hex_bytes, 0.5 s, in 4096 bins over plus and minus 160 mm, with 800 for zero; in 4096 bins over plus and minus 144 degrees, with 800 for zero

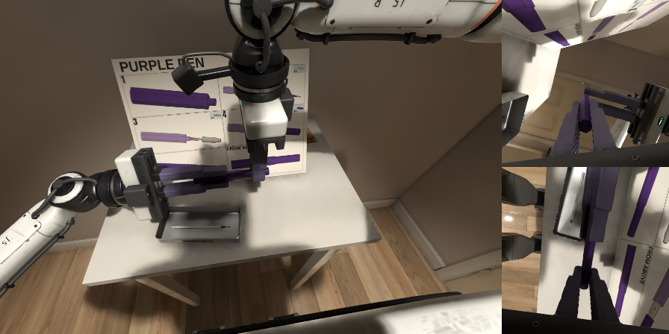R 13 296 239, 2 100 0, -13 0 99, 14. L -56 302 229, 99 0 14, -6 -91 41, 15. Base. Head -8 50. Camera 432, 0 77 64, 100 0 0

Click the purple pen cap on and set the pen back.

74280A801800800800EE6800800800800800800EF2800800800800800
